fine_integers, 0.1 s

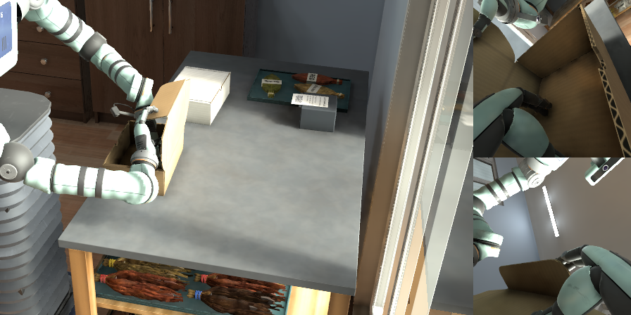R 489 47 192, 24 97 -5, -45 16 88, 55, tips 8 7 104, 19 75 105, 3 73 105. L 431 149 14, 3 -2 -100, -60 80 -4, 81, tips 13 9 103, 17 -89 104, 4 -86 106. Base. Camera 942 -1353 982, -15 84 -51, 98 20 4
48880,4734,19219,-2505,19595,17416,5465,807,664,10414,1882,7470,10549,347,7308,10519,43067,14883,1370,-9907,29605,-476,8060,1327,914,10341,1736,-8899,10422,395,-8617,10605,0,0,0

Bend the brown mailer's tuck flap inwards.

49070,4720,19893,-3114,19800,17360,6071,815,120,10316,1973,6974,10581,347,7278,10516,43003,14944,362,-9919,29828,57,8060,1398,967,10328,1729,-8905,10420,493,-9200,10606,8,-15,-3
